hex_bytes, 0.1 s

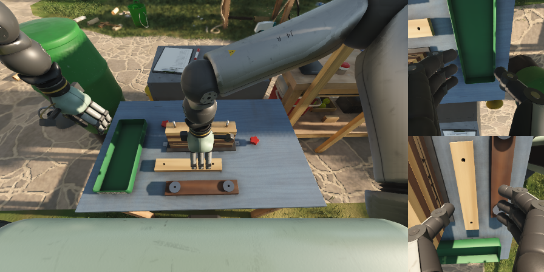R -10 480 245, 0 100 0, 2 0 -100, 64, tips 0 -42 145, 23 39 146, 0 40 147, -23 40 146. L -374 402 315, 0 100 0, -99 0 15, 54, tips 0 37 145, 23 -35 147, 0 -35 147, -23 -35 147. Base. Head 0 56. Camera 656, 0 83 56, 100 0 0

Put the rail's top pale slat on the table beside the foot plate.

7FE6D68008008008007DE800800800800800800800800800800800800800800800800800800921800800800800800800800800800800800800800800800800800
